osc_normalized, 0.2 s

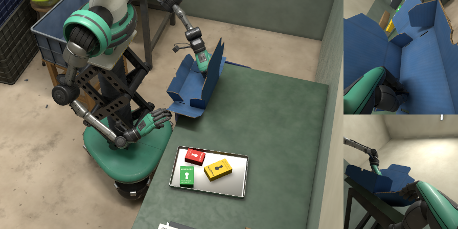R 359 -218 857, 60 70 -39, 24 32 92, 69, tips 15 4 125, 21 89 125, 4 88 125, -13 90 122, -28 92 108. L 456 80 875, 27 15 -95, -56 83 -4, 0, tips 15 -38 124, 22 -50 125, 2 -49 124, -12 -47 121, -26 -47 108. Base. Camera 920 -1360 2409, -27 58 -77, 92 39 -3

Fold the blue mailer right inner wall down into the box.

[0.052, 0.084, 0.162, -0.084, 0.037, 0.230, -0.47, 0.000, 0.000, 0.000, 0.000, 0.000, 0.000, 0.000, 0.000, 0.000, 0.000, 0.000, 0.000, 0.000, 0.000, 0.000, 0.000, 0.003, 0.000, 0.000, 0.000, 0.000, 1.00, 0.000, 0.000, 0.000, 0.000, 0.000, 0.000, 0.000, 0.000, 0.000, 0.000, 0.000, 0.000, 0.000, 0.000, 0.000, 0.000, 0.000, 0.000]
